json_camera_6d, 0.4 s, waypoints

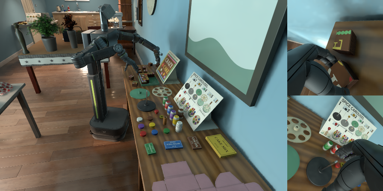R -98 -201 1304, -1 85 53, 99 9 -12, 81, tips 13 -10 103, 18 89 104, 3 90 105, -11 90 102, -24 88 86. L 189 -422 2149, -12 94 31, -40 24 -88, 46, tips 13 -8 105, 20 -67 106, 5 -67 106, -8 -34 55, -18 -33 50. Base. Camera 806, 2 -85 -53
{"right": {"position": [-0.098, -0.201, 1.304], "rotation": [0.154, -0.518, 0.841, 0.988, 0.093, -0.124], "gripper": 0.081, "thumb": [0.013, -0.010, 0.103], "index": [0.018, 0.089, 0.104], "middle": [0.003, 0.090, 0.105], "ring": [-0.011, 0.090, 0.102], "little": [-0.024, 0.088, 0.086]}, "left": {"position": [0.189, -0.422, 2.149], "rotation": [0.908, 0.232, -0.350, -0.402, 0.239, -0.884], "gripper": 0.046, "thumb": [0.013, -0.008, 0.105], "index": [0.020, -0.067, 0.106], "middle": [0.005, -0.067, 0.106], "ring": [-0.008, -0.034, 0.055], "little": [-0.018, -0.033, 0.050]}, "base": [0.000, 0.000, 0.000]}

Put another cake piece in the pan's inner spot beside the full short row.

{"right": {"position": [-0.098, -0.201, 1.304], "rotation": [0.154, -0.519, 0.841, 0.988, 0.094, -0.123], "gripper": 0.081, "thumb": [0.013, -0.010, 0.103], "index": [0.018, 0.089, 0.104], "middle": [0.003, 0.090, 0.105], "ring": [-0.011, 0.090, 0.102], "little": [-0.024, 0.088, 0.086]}, "left": {"position": [0.189, -0.435, 2.141], "rotation": [0.908, 0.232, -0.350, -0.402, 0.239, -0.884], "gripper": 0.027, "thumb": [0.014, -0.017, 0.104], "index": [0.020, -0.061, 0.105], "middle": [0.005, -0.060, 0.104], "ring": [-0.008, -0.034, 0.052], "little": [-0.017, -0.033, 0.047]}, "base": [0.000, 0.000, 0.000]}
